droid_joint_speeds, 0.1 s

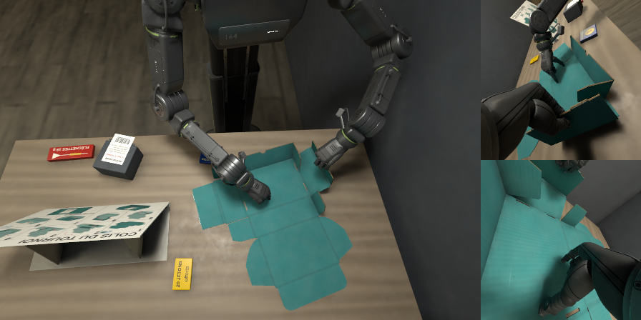R joints 13 15 -36 86 36 -54 -29, 456 -34 12, 2 1 -100, 56 83 2, 55, tips 13 -8 103, 13 82 106, 5 36 62, -9 34 55, -18 33 50. L joints 26 53 -48 110 69 -62 -33, 412 187 120, -3 12 -99, -30 95 13, 0, tips 11 -28 104, 15 -37 104, 4 -42 104, -11 -44 102, -23 -46 93. Torso joints 851. Base. Camera 675 -187 829, -41 13 -90, 23 97 4

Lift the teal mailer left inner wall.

[0.00, 0.00, 0.00, 0.00, 0.00, 0.00, 0.00, 0.50, 0.000, 0.000, 0.000, 0.000, 0.000, 0.000, 0.000, 0.000, 0.000, 0.000, 0.000, 0.000, 0.000, 0.000, 0.000, 0.16, -0.35, -0.15, 0.02, -0.33, -0.23, 0.35, 1.00, 0.000, 0.000, 0.000, 0.000, 0.000, 0.000, -0.001, 0.016, -0.013, 0.000, 0.000, 0.000, 0.000, 0.000, 0.000, 0.000, 0.000, 0.000, 0.00]
